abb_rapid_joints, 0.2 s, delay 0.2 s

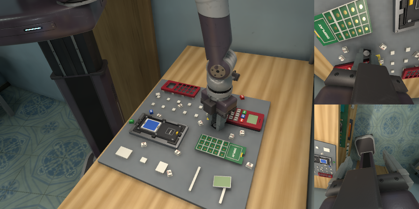R joints -21 17 25 118 0 19 21, 341 -77 287, 0 0 -100, 0 -100 0, 94. L joints 65 72 23 73 -1 12 -117, 226 547 26, -1 0 -100, -80 -60 1, 21. Torso joints 936. Base. Camera 716 427 572, -74 -9 -67, -1 99 -12
T_ROB_R: MoveAbsJ [-21.5,17.1,25.4,118.3,0.1,19.3,21.4], vmax, fine, tool0;
T_ROB_R: g_MoveTo 94.0;
T_ROB_L: MoveAbsJ [65.1,72.0,23.3,73.3,-1.0,11.6,-117.4], vmax, fine, tool0;
T_ROB_L: g_MoveTo 21.2;
Set_torso [936.2];
Set_base [0.0,0.0,0.0];

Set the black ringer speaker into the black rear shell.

T_ROB_L: MoveAbsJ [64.6,66.3,24.7,78.1,-1.1,10.9,-112.3], vmax, fine, tool0;
T_ROB_L: g_MoveTo 18.0;
